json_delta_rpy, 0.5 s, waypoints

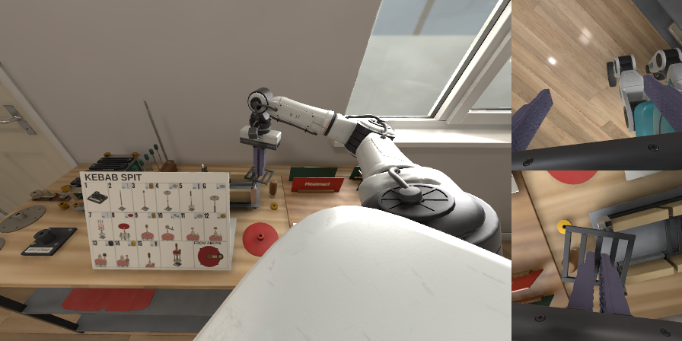R 427 -483 161, 0 0 -100, 97 25 0, 7. L 248 279 365, 0 0 -100, 0 -100 0, 128. Base. Head -52 38. Camera 124 -69 561, 49 -62 -61, -79 -61 0

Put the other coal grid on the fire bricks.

{"right": {"position": {"x": 81.3, "y": 30.0, "z": -4.6}, "rotation": {"roll": -0.1, "pitch": -0.3, "yaw": 22.9}, "grip": 0.00}, "left": {"position": {"x": -0.4, "y": 0.3, "z": -0.4}, "rotation": {"roll": 0.0, "pitch": 0.1, "yaw": 0.0}}}
